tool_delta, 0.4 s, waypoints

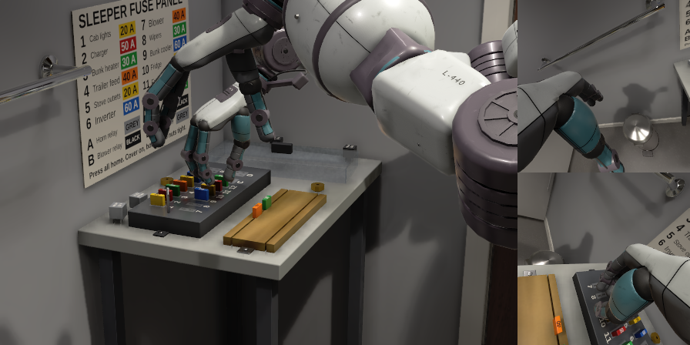R -77 495 1499, -7 100 -1, -91 -6 -41, 22, tips 22 37 153, 33 79 155, 9 79 155. L -63 307 1112, 0 100 0, 100 0 1, 119, tips 21 13 152, 30 -130 154, 6 -130 154. Base. Camera 1408, 0 31 95, 100 1 0

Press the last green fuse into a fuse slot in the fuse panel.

R507463502505499554499i500500500m500499500 L500500501
